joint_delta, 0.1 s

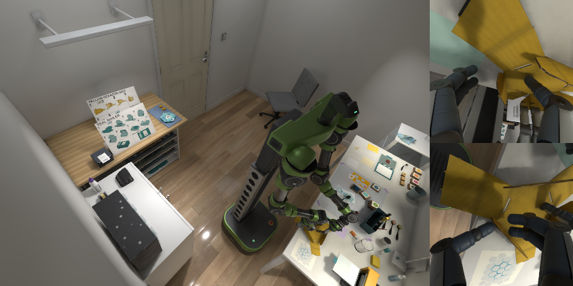R joints -44 1 79 2 -103 6, 354 39 784, 24 18 -95, 76 58 30, 20, tips 0 -19 130, 12 18 130, -12 18 130. L joints 3 10 62 43 -86 114, 413 151 783, -49 -13 -86, 40 -91 -9, 80, tips 0 49 146, 12 -48 147, -12 -48 147. Torso joints 743. Base. Camera 182 -910 2278, -44 48 -76, 65 75 10

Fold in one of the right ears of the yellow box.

R503508488536510593501t500499500i500500500m500500500 L494502493491508506506t500506500i500500500m500500500 B500500500
